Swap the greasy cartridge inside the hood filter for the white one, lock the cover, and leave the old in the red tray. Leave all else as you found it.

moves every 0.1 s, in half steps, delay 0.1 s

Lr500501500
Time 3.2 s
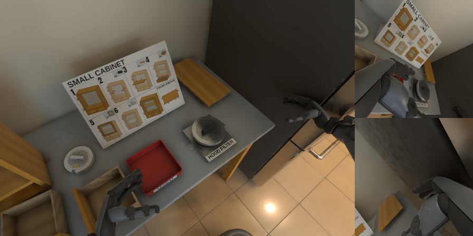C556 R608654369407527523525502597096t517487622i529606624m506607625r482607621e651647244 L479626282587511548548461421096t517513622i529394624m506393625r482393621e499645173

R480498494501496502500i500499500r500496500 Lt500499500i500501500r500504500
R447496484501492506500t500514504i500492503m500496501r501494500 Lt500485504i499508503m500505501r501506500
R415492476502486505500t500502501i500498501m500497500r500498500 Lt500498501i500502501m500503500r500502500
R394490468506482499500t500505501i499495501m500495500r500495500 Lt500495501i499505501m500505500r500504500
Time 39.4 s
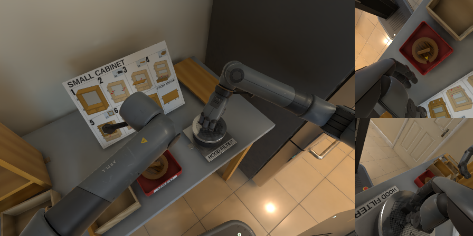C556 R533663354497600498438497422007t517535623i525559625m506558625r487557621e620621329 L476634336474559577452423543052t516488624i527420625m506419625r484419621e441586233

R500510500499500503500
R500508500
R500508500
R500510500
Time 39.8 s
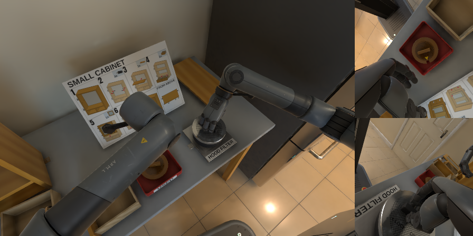C556 R533665355496600497438495422007t517535623i525559625m506558625r487557621e620622329 L476634336474559577452423543052t516488624i527420625m506419625r484419621e441586233

R500510500
R500510500
R499510498
R499510498
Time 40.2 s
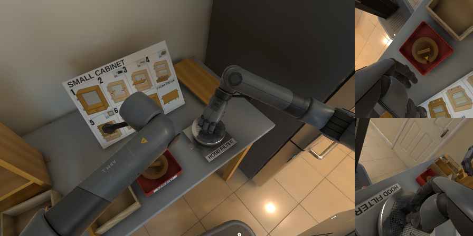C556 R533668354496600497438495422007t517535623i525559625m506558625r487557621e620623328 L476634336474559577452423543052t516488624i527420625m506419625r484419621e441586233

R500508500
R500506500
hold
hold
hold
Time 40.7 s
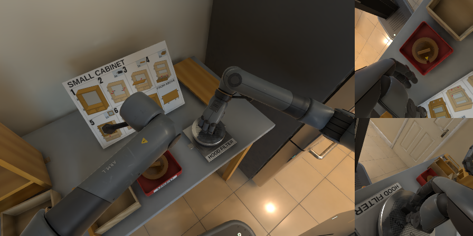C556 R533668354496600497438496422007t517535623i525559625m506558625r487557621e619623328 L476634336474559577452423543052t516488624i527420625m506419625r484419621e441586233

hold
R500506500500506500500
R499506498500514500500
R499506498500522500500
R499506498500530500500
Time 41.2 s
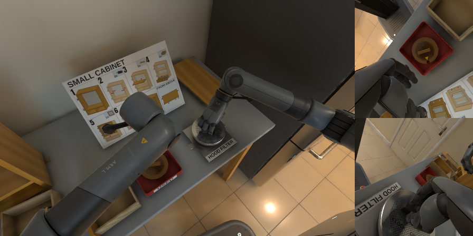C556 R533668354496600498431496428007t517535623i525559625m506558625r487557621e622624327 L476634336474559577452423543052t516488624i527420625m506419625r484419621e441586233

R498506496498536501500
R497506497498540501500
R497504497499540498500
R497504497500538500500
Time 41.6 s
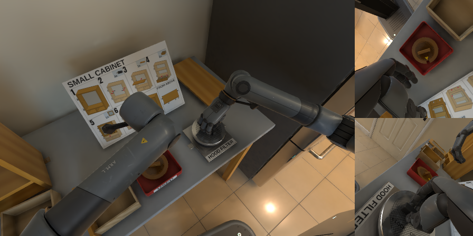C556 R532668354496600499415496447007t517535623i525559625m506558625r487557621e628628323 L476634336474559577452423543052t516488624i527420625m506419625r484419621e441586233

R497506497498538501500
R497506497498540501500
R497504497500540500500
R498504496500540500500
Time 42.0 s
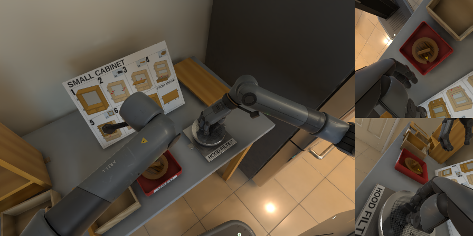C556 R531669354496600500403496477007t517535623i525559625m506558625r487557621e633631319 L476634336474559577452423543052t516488624i527420625m506419625r484419621e441586233

R499506498498540501500
R497506499498538501500
R497506497500538500500
R498506496500540500500
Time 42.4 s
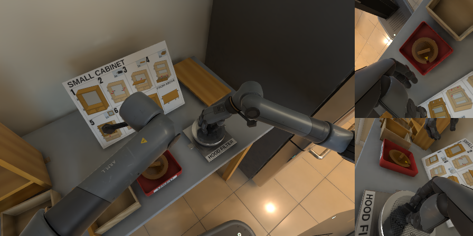C556 R531669354496600502400495506007t517535623i525559625m506558625r487557621e635635314 L476634336474559577452423543052t516488624i527420625m506419625r484419621e441586233

R499506498498540501500
R499506498498540501500
R499506498500540500500
R499506498499538498500
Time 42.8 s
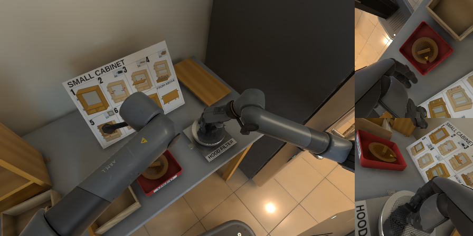C556 R530669354496600503405495532007t517535623i525559625m506558625r487557621e634640308 L476634336474559577452423543052t516488624i527420625m506419625r484419621e441586233

R497506499499540498500
R499506498498540501500
R499508498498538501500
R500508500500538500500t509544473r500491497
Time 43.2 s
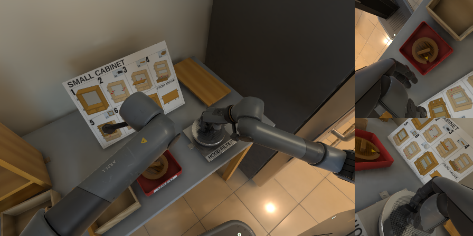C556 R530669354497600503418495557007t515534623i524557624m506558625r486560622e630645302 L476634336474559577452423543052t516488624i527420625m506419625r484419621e441586233

R500506500500532500500
R502508499498522501500
R502508499498514501500
R502508499497512499500t511545473i498474486r500490496
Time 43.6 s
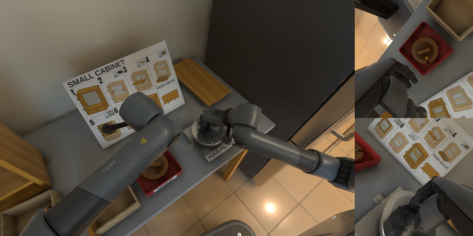C556 R529669354497600504430495571007t514534623i524556624m506559625r486561622e626647299 L476634336474559577452423543052t516488624i527420625m506419625r484419621e441586233

R502508499497512499500
R502508499498512501500
R504508498500512500500
R504508498500512500500
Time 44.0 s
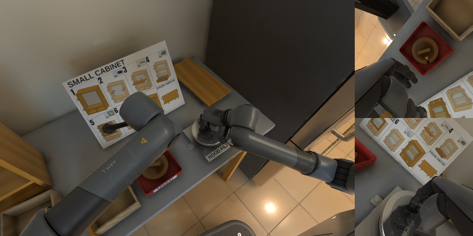C556 R529669354498600505436495576007t514534623i524557624m506559625r486561622e625647298 L476634336474559577452423543052t516488624i527420625m506419625r484419621e441586233

R502510499498512501500
R502510499498512501500t512546473r500490496
R504508498497512499500
R502508499497514499500
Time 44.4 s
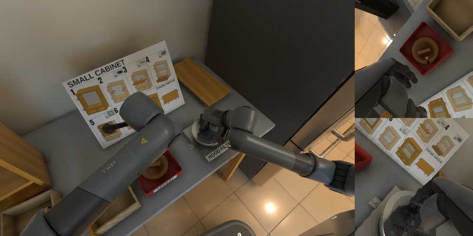C556 R529669354498600505440495580007t514534623i524556624m506559625r486562622e623648298 L476634336474559577452423543052t516488624i527420625m506419625r484419621e441586233

R500500500500498500500
Rt514546472r500489496
hold
R500500500
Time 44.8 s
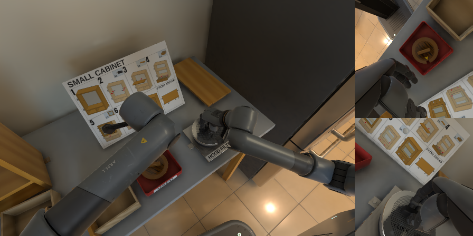C556 R529669355498600504439495579007t515534623i524556624m506559625r486562622e623648298 L476634336474559577452423543052t516488624i527420625m506419625r484419621e441586233

hold
R500500500501500502500t510535484i499482491m500487493r500493497
R500500500501492502500t503511497i500494498m500496498r500498499
R502502499501484502500t500499500i500501500m500501500r500501500
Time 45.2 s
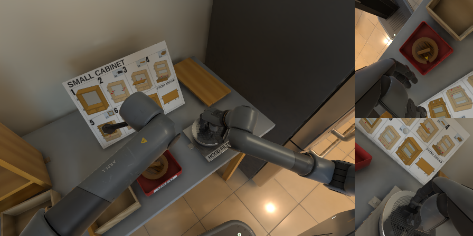C556 R529669355498600505438495578008t515533623i524556624m506559625r486562621e624648298 L476634336474559577452423543052t516488624i527420625m506419625r484419621e441586233

R501502497500480500500t500499500i500501500m500501500r500502500
R501502497500480500500t499498500i500501500m500502500r500503500
R502500499500488500500t499497500i500501500m500502500r500503500
R502496499t500493500i500505500m500506500r499506500
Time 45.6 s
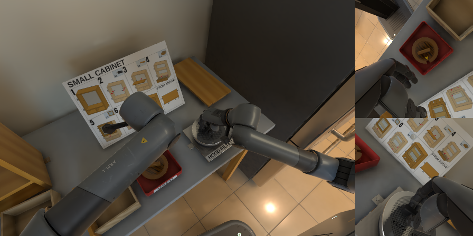C556 R529669354497600504427495568013t515532623i525560625m506561625r486564621e627646300 L476634336474559577452423543052t516488624i527420625m506419625r484419621e441586233

R500478500t501489500i501510499m500508499r499508500
R500456500t502497500i501506499m500502499r500501500
R505434502503500501500t501497500i501506499m500504499r500503500
R513424505507504506500t501499500i500503500m500503500
